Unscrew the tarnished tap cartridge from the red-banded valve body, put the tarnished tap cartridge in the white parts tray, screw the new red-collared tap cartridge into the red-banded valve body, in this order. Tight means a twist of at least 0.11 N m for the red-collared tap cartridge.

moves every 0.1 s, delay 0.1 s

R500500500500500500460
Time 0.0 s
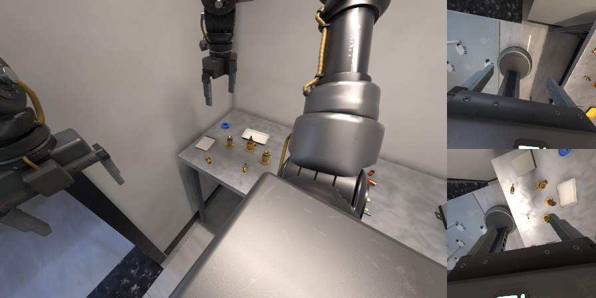C543 R499564379500600500562500578110e554488348 L438570285500600500562500578110e416480225

R504505502500503500460
R510513505500508500460e507502501
R517522510500514500460e512507503
R523528513500519500460
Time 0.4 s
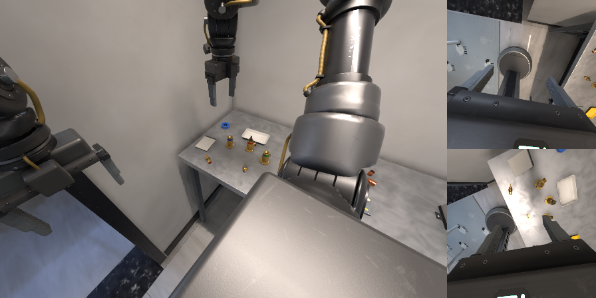C543 R502569381500600500570500571070e557490349 L438570285500600500562500578110e416480226

R527534515500522500465
R530537517500524500500e521522512
R531540518500526500500e520521510
R531540518501526500500
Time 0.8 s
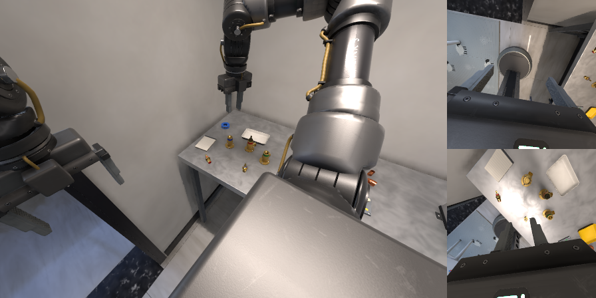C543 R514584387500600499590500544035e565499354 L438570285500600500562500578110e416480225

R531539518501526500500
R531539518500526500500
R530540518500526500500
R530542517501525499500
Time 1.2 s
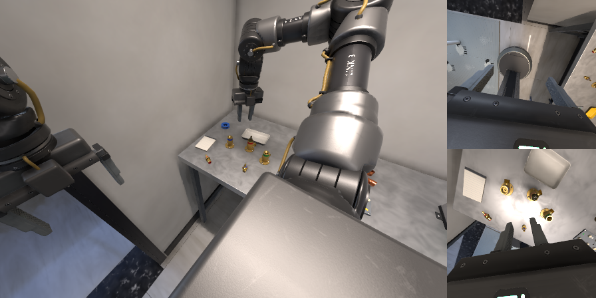C543 R526600395499600499600501509035e573511359 L438570285500600500562500578110e416480225

R526540514501521499500
R520537511500516500500
R511531507500510500500
R505526503501505500500e504520506
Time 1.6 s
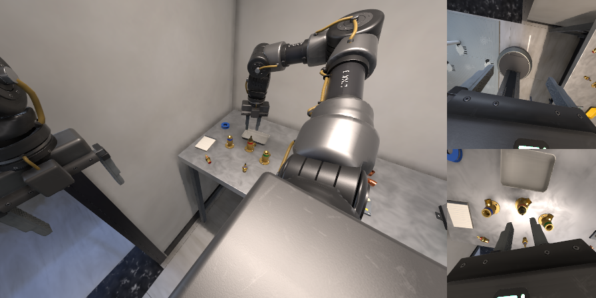C543 R535616399500600499599500484035e578523362 L438570285500600500562500578110e416480225

R501517500e502514504
Re502506501
hold
hold
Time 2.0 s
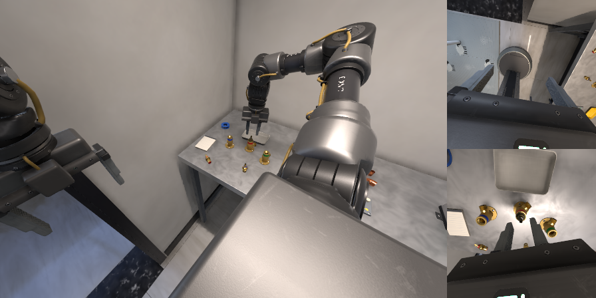C543 R535620400500600500599500483035e579526363 L438570285500600500562500578110e416480225

hold
R499507500500500500494
R499514500
R499520499
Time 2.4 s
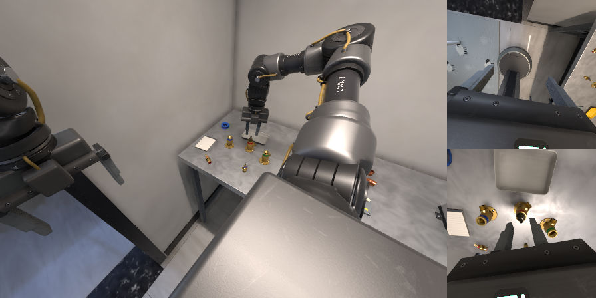C543 R535623400500600500599500483035e578528364 L438570285500600500562500578110e416480226

R499521500
R499517500
R500510500
hold
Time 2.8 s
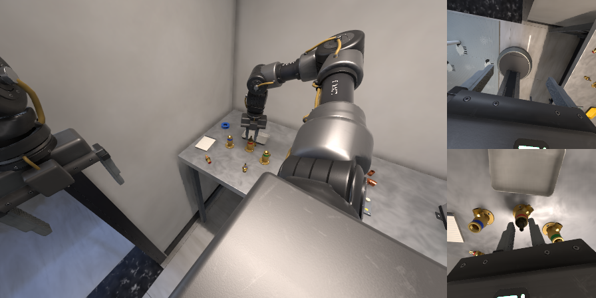C543 R535630399500600500599500483029e577531365 L438570285500600500562500578110e416480225

hold
R500500499
hold
hold
R500500500500500500471
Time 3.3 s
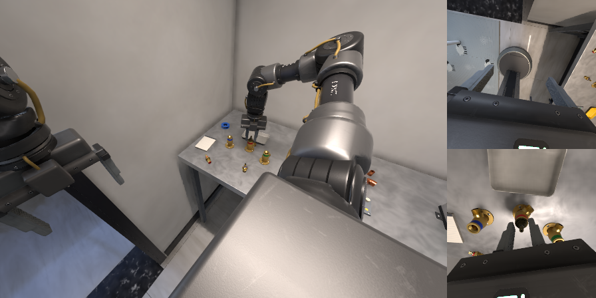C543 R535630399500600500599500483029e577531365 L438570285500600500562500578110e416480225

hold
hold
hold
hold
hold
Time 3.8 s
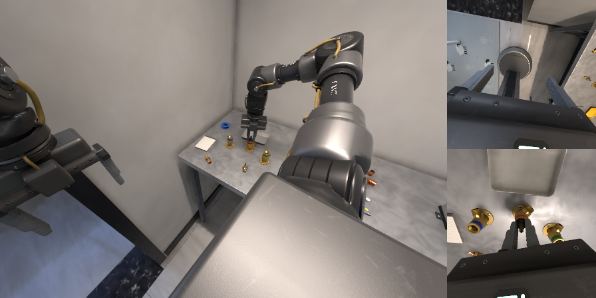C543 R535630399500600500599500483016e577531365 L438570285500600500562500578110e416480225

R499499500500494500500
R499499500500483500500
R499499500500468500500
R499499500500454500500
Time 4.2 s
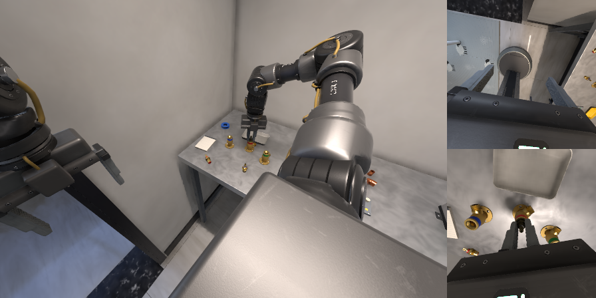C543 R535630400500600500600500505016e576530365 L438570285500600500562500578110e416480226

R499499500500445500500
R499499500500442500500
R499499500500442500500
R499499500500442500500
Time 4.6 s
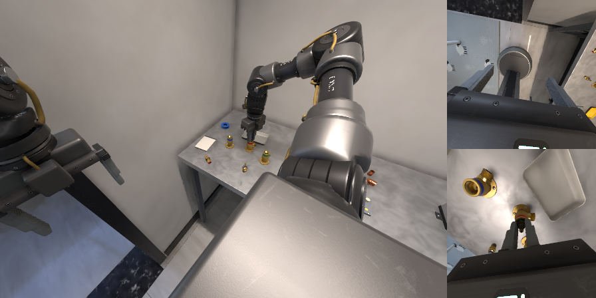C543 R535630400500600500567500574016e573526365 L438570285500600500562500578110e416480226

R499499500500442500500
R499499500500442500500e489486499
R499499500500442500500
R499499500500442500500
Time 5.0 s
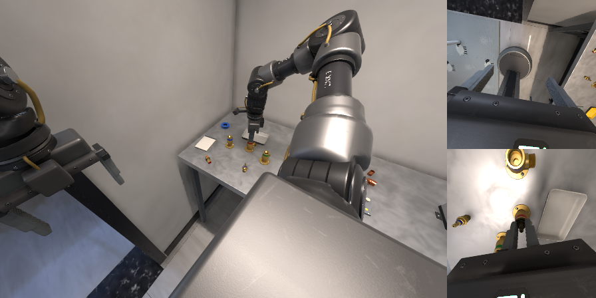C543 R535630400500600500491500600016e569520365 L438569285500600500562500578110e416480226

R499499499500442500500
R499499499500442500500e486487499
R499499499500442500500
R499499499500442500500
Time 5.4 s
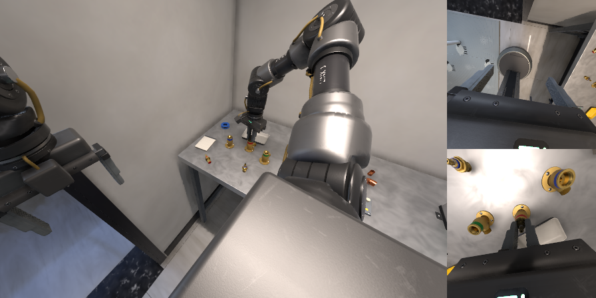C543 R535629400500600500422500562016e564515365 L438569285500600500562500578110e416480225

R499499499500442500500
R499499499500442500500e484488499
R499499499500442500500
R499499499500442500500
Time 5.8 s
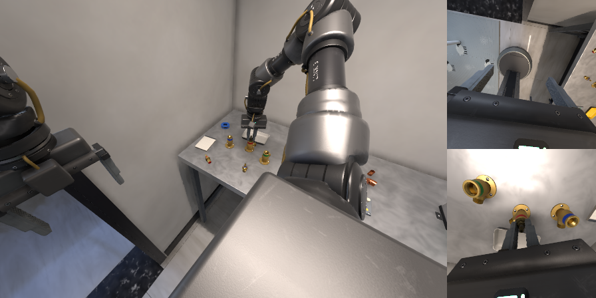C543 R535630400500600500401500485016e558511364 L438569285500600500562500578110e416480225

R499499499500442500500
R499499499500442500500
R499499499500442500500e481492499
R500499499500442500500
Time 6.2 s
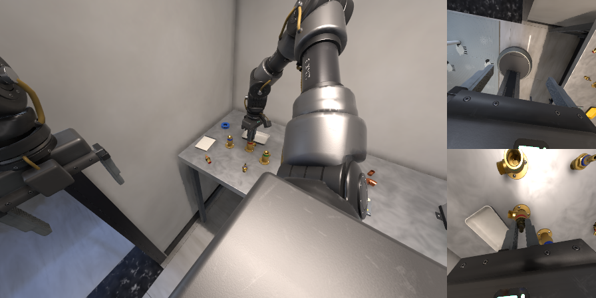C543 R535629400500600500443500418016e551508364 L438569285500600500562500578110e416480225

R500499499500442500500
R500499499500442500500e490497500
R500499499500442500500
R500499499500442500500e498500500
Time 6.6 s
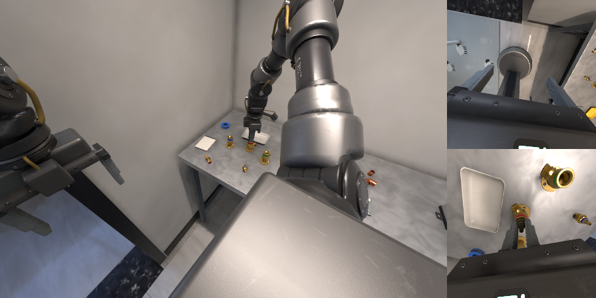C543 R535630399500600500521500402016e546507364 L438570285500600500562500578110e416480225

R500499500500442500500
R500499500500442500500
R500499500500442500500
R500499500500442499500
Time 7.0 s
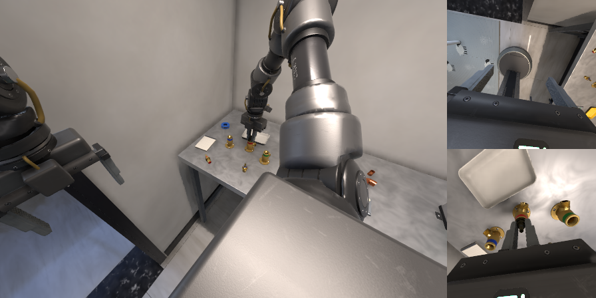C543 R535629400500600500585500448016e542506364 L438569285500600500562500578110e416480226

R499499500500454500500e480498500
R499499500500476500500
hold
hold
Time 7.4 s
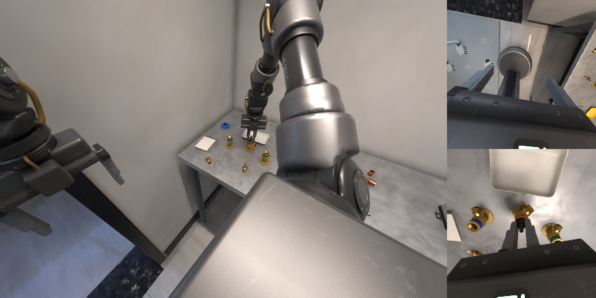C543 R535630399500600500599500487016e537505364 L438570285500600500562500578110e416480226

hold
R499499500500500500513
hold
hold
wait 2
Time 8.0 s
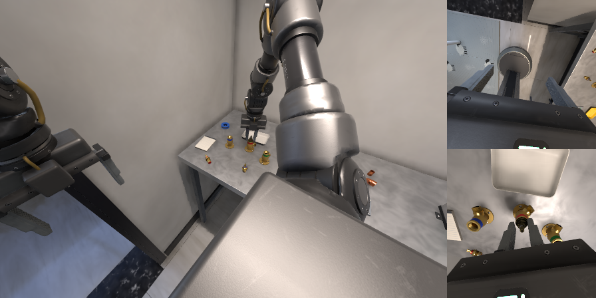C543 R535629400500600500599500487029e537505364 L438570285500600500562500578110e416480226

hold
R501501500500512500500
R501501500500534500500
R500500500500550500500
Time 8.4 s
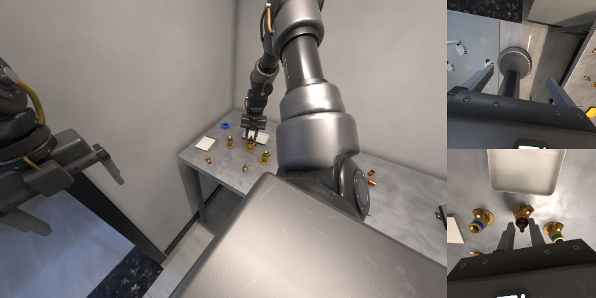C543 R535630400500600500595500467029e539506364 L438570285500600500562500578110e416480226

R500499500500556500500e528504500
R500499499500557500500
R500500499500557500500
R500500499500557500500
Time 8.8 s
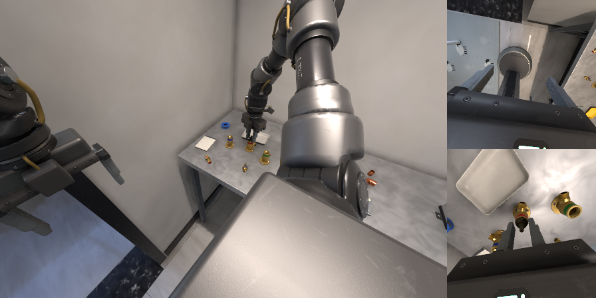C543 R535629400500600500543500410029e549507364 L438569285500600500562500578110e416480225

R500500500500557500500
R500500500500557499500
R500500500500557499500
R500500500500557500500
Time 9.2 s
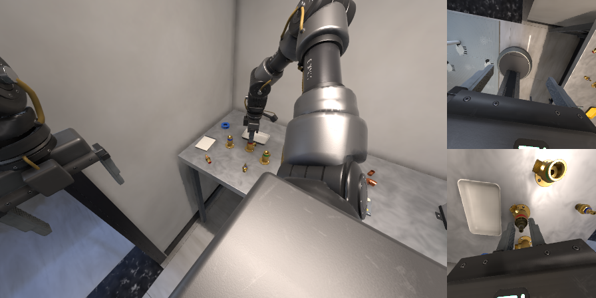C543 R535629400500600500464500407029e556510364 L438569285500600500562500578110e416480225

R500500500500557500500
R500500500500557500500
R500500499500557500500
R499499499500556500500
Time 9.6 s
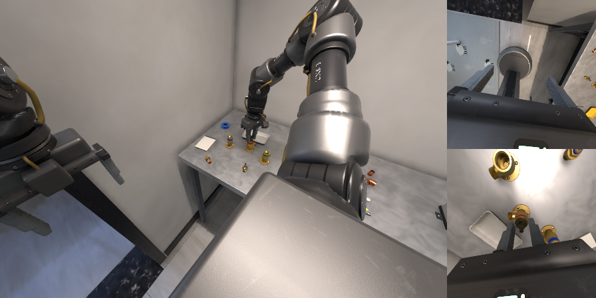C543 R535629400500600500408500461029e564515364 L438569285500600500562500578110e416480225

R500499500500556500500
R500500500500557500500e510509501
R500500500500557500500
R500500500500557499500
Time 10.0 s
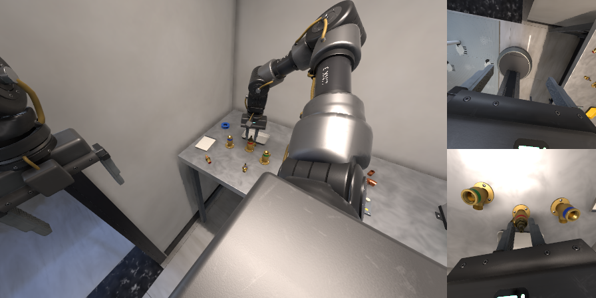C543 R535629400499600500408499539029e568519365 L438570285500600500562500578110e416480226

R500500500500558500500
R499500500500558500500
R500500499500557500500
R500500499500557500500
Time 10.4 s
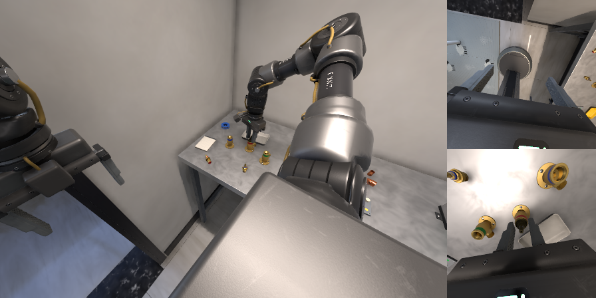C543 R535630400500600500465500594029e573524365 L438570285500600500562500578110e416480226

R500500500500557500500
R500500500500557500500
R500500500499557500500
R500499499499545500500
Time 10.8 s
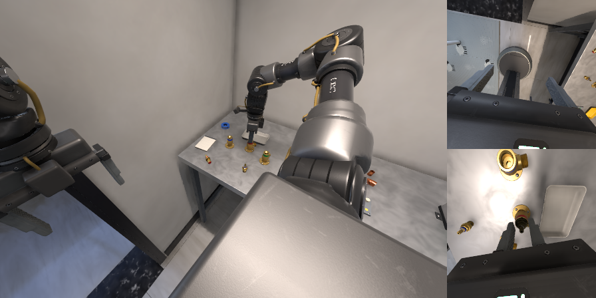C543 R535630400500600500543500590029e576529365 L438570285500600500562500578110e416480226

R500500499500524500500
hold
hold
hold
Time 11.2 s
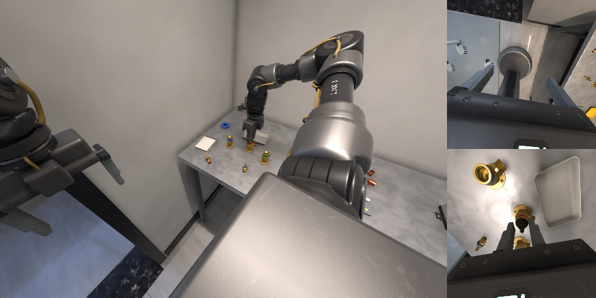C543 R535630400500600500561500579029e577531365 L438570285500600500562500578110e416480226

R500500500500499500471
hold
hold
hold
hold
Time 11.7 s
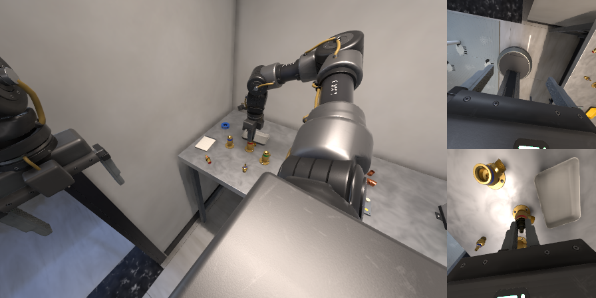C543 R535630400500600501561500580016e577531365 L438570285500600500562500578110e416480225

hold
R500499499500488500500
R500499499500467500500
R500499499500450500500
R500499499500444500500e491485499
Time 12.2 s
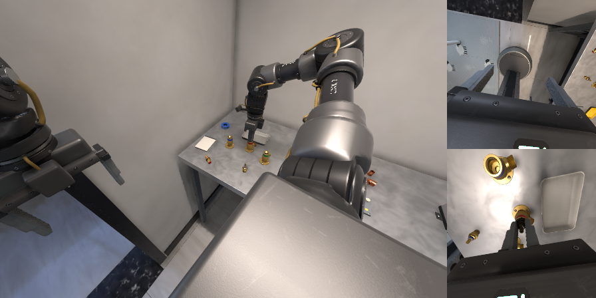C543 R535630400500600500525500597016e576529365 L438570285500600500562500578110e416480226

R500499499500443500500
R500499500500443499500
R500499500500443499500
R500499500500443500500
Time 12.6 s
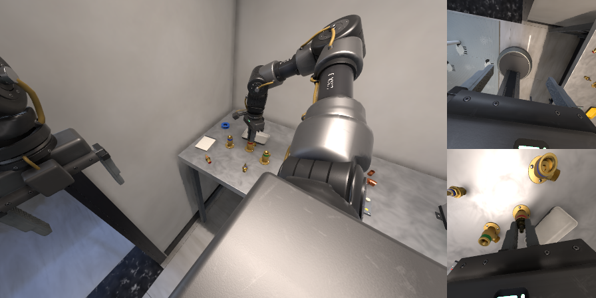C543 R535629400500600500448500586016e572523365 L438570285500600500562500578110e416480226

R500499500500443500500
R500499500500443500500
R500499500500442500500
R500499500500443500500
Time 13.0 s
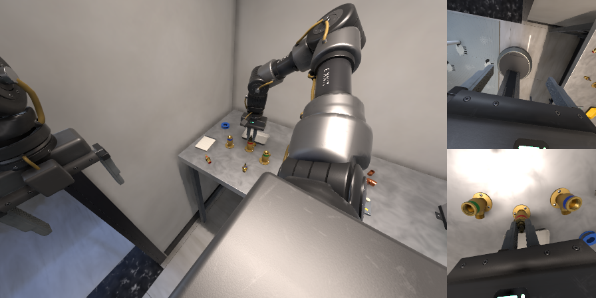C543 R535629400500600500402500522016e567518365 L438570285500600500562500578110e416480226

R499499500500443500500
R499499500500443500500
R499499500500442500500e484487499
R499499500500443500500
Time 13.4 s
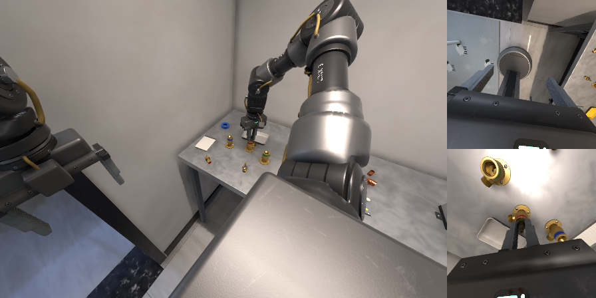C543 R535629400500600500417500444016e561514365 L438570285500600500562500578110e416480226

R499499500500443500500
R499499500500442500500
R499499500500443501500
R499499500500443501500
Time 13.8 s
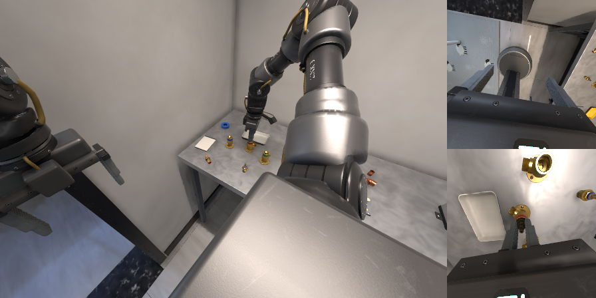C543 R535629400500600500482500402016e556510364 L438570285500600500562500578110e416480226

R499499500500443500500e480492499
R499499499500443500500
R499500499500442500500
R499500499500443500500
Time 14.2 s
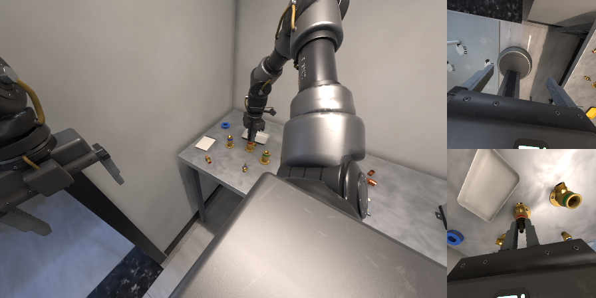C543 R535629400500600500558500419016e548507364 L438569285500600500562500578110e416480225

R499500499500444500500
R499500499500449500500
R499500499500455500500e472496499
R499500499500472500500
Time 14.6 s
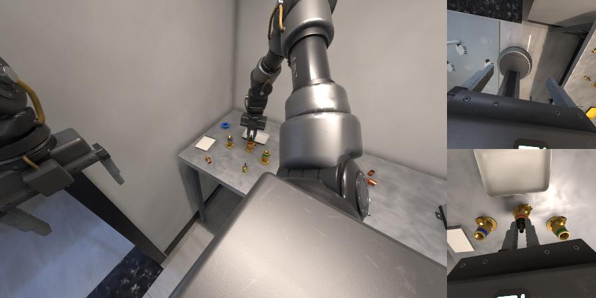C543 R535629400500600500598500478016e540505364 L438569285500600500562500578110e416480225

hold
hold
hold
R499500499500501500513
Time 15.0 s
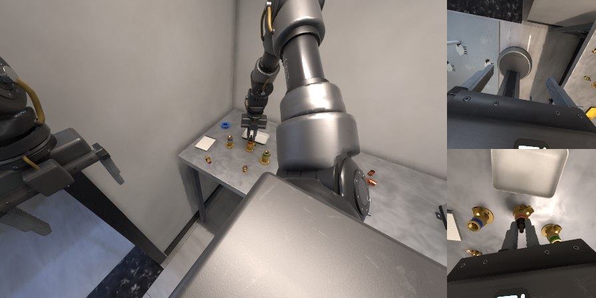C543 R535629400500600500599500488016e537505363 L438569285500600500562500578110e416480225

hold
hold
hold
hold
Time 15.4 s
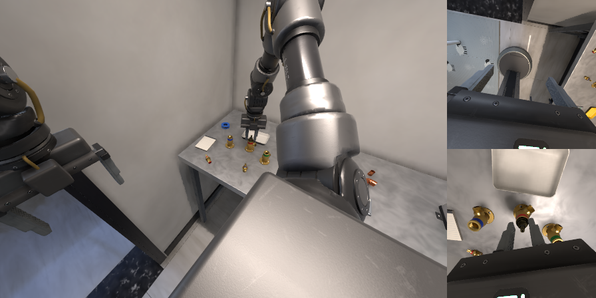C543 R535629400500600500599500487029e538505364 L438569285500600500562500578110e416480225

R501500500500514500500
R500499500500536500500
R500499500500551500500
R500500499500556500500e526505501
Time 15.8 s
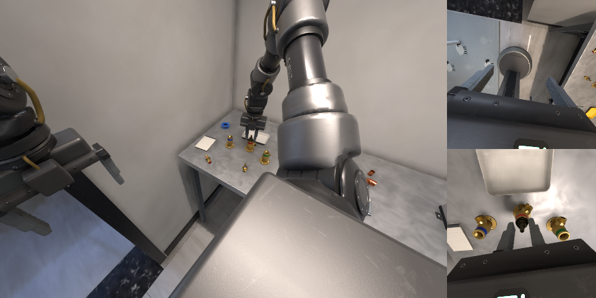C543 R535629400500600500585500448029e542505364 L438569285500600500563500578110e416480225

R500500499500557500500
R500500500500557500500
R500500500500557500500
R499500500500557500500
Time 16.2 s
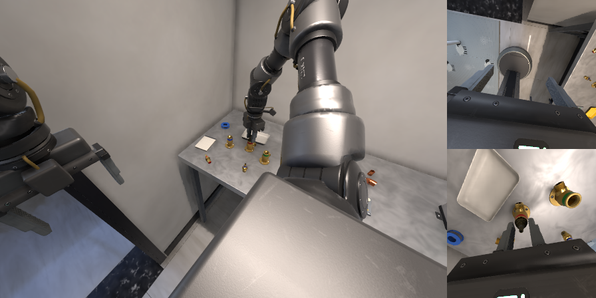C543 R535629399500600500522500402029e551508364 L438569285500600500562500578110e416480225

R500499500500557500500
R500499500500557500500
R500500500500557500500
R500500500500557500500
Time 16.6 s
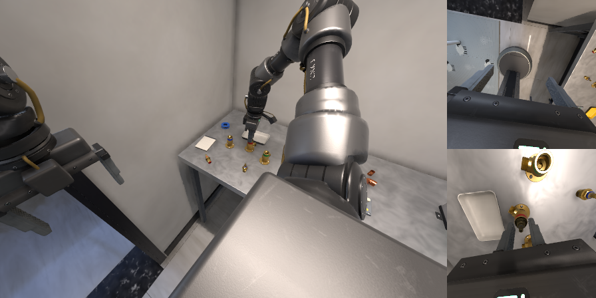C543 R535629400500600500445500417029e559511364 L438569285500600500562500578110e416480225

R500500500500557500500
R500500499500557500500
R500500499500557500500e511509501
R500500500500557500500
